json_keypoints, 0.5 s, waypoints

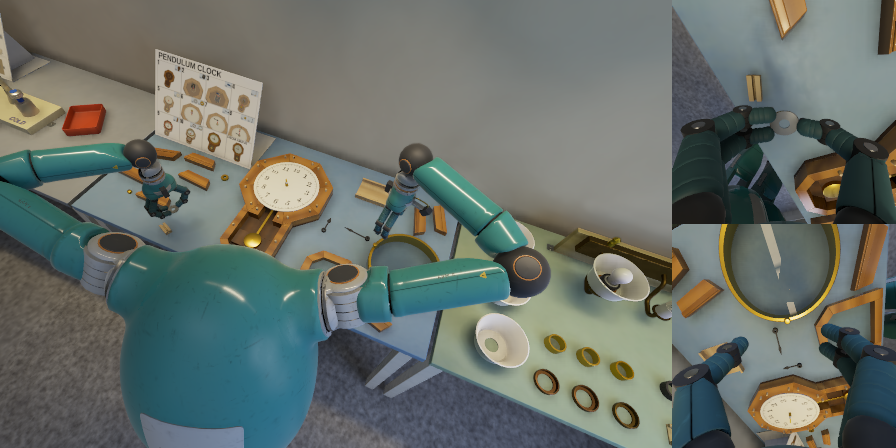R 351 -348 198, 0 1 -100, -85 53 0, 80, tips 0 -49 145, 12 48 146, -12 48 146. L 368 316 84, 1 1 -100, 77 -64 0, 21, tips 0 21 130, 12 -16 130, -12 -17 131. Base. Camera -173 -200 907, 57 1 -82, 11 -99 7
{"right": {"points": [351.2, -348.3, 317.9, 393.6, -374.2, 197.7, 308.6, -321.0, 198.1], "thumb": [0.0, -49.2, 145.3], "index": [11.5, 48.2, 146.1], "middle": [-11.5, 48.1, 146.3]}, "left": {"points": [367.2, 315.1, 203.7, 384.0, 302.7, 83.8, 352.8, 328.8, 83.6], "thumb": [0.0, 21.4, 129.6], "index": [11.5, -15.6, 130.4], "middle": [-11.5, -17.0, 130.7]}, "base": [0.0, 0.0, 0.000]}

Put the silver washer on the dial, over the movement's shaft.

{"right": {"points": [351.7, -348.6, 317.9, 394.0, -374.3, 197.7, 309.1, -321.2, 198.1], "thumb": [0.0, -49.6, 145.3], "index": [11.5, 48.6, 146.1], "middle": [-11.5, 48.2, 146.4]}, "left": {"points": [443.8, 193.6, 205.4, 454.5, 186.4, 85.5, 435.3, 202.6, 85.4], "thumb": [0.0, 18.3, 128.0], "index": [11.5, -13.3, 129.4], "middle": [-11.5, -14.1, 129.5]}, "base": [0.1, 0.0, 0.000]}
